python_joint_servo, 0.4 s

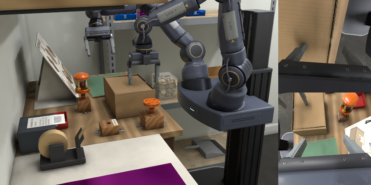R joints 5 36 19 63 7 80 -81, 558 -99 197, -1 62 -79, 100 1 0, 100. L joints -49 24 -32 100 -8 65 -68, 422 108 110, 2 0 -100, -100 -1 -2, 100. Torso joints 464. Base. Camera 747 1219 479, -25 -91 -34, -96 27 -3
right.servo_j([0.087, 0.621, 0.340, 1.106, 0.114, 1.390, -1.406])
right.gripper.move(0.100)
left.servo_j([-0.849, 0.415, -0.564, 1.745, -0.134, 1.131, -1.185])
left.gripper.move(0.100)
torso.move(0.464)
base.move(0.000, 0.000, 0.000)

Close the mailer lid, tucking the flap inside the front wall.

right.servo_j([0.086, 0.620, 0.340, 1.104, 0.114, 1.391, -1.405])
left.servo_j([-0.833, 0.347, -0.607, 1.663, -0.137, 1.134, -1.292])
left.gripper.move(0.060)
base.move(0.000, 0.000, -0.001)
